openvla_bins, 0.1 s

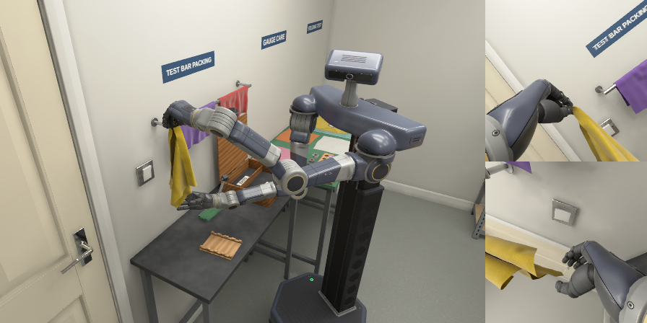R -221 153 1305, -31 9 -95, -94 -18 30, 41, tips 15 19 125, 21 75 126, 4 75 125, -13 75 122, -27 77 110. L -219 -122 1091, -54 41 74, 54 84 -8, 0, tips 17 -46 124, 22 -58 128, 4 -45 125, -13 -47 122, -28 -49 110. Base. Camera 1831, 1 -88 -48

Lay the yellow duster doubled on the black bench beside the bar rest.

126 129 123 128 128 128 110 128 128 128 128 128 128 128 128 128 128 128 128 128 128 128 128 128 128 128 128 128 0 128 128 128 128 128 128 128 128 128 128 128 128 128 128 128 128 128 128
